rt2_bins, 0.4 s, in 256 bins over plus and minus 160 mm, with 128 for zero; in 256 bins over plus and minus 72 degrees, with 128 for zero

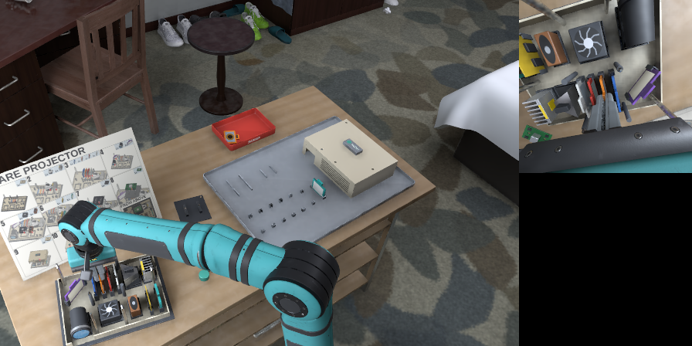R 688 103 66, 0 0 -100, 57 82 0, 3. Camera -11 498 1216, 35 -60 -72, -83 -55 6

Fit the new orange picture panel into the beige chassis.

0 128 127 127 128 128 128 255
